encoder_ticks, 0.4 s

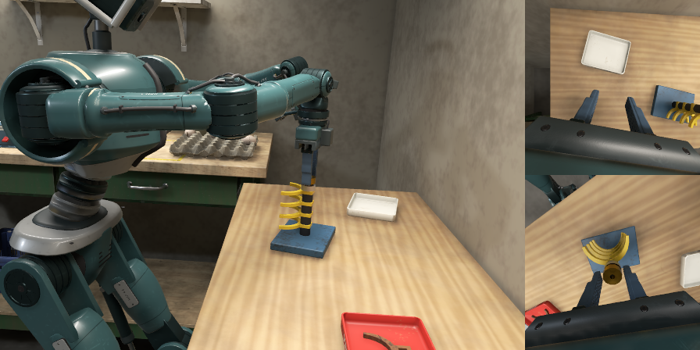R joints 94 -2 -85 69 -88 95 -100, 476 78 160, 0 1 -100, 16 99 1, 38. L joints 74 71 -59 112 -102 85 31, 487 340 194, 43 -6 -90, -12 -99 0, 48. Torso joints 391. Base. Camera 539 -948 441, -16 95 -27, 98 17 4
3113,2027,1080,2830,1042,3132,909,38,2895,2860,1377,3320,891,3014,2399,48,391,0,0,2048

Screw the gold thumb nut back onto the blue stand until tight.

3112,2024,1080,2828,1040,3135,403,38,2895,2860,1377,3319,891,3014,2399,48,391,0,0,2048
